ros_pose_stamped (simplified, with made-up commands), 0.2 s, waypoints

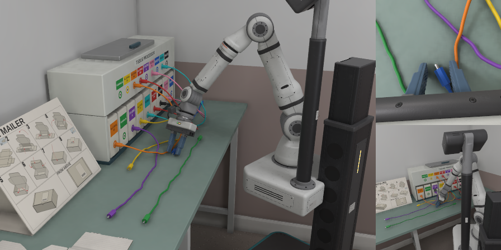R 371 366 17, -7 51 -86, 99 13 0, 34. Base. Camera -762 1444 713, 65 -67 -35, -71 -70 0
pose: {position: {x: 0.3706, y: 0.3661, z: 0.0171}, orientation: {x: -0.634, y: -0.726, z: -0.175, w: 0.199}}
gripper: {position: 0.0343}
base: {forward: 0.0000, left: 0.0000, turn_left: 0.000}

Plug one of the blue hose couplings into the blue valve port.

pose: {position: {x: 0.3764, y: 0.3568, z: 0.0168}, orientation: {x: -0.634, y: -0.726, z: -0.175, w: 0.199}}
base: {forward: -0.0007, left: 0.0000, turn_left: 0.000}
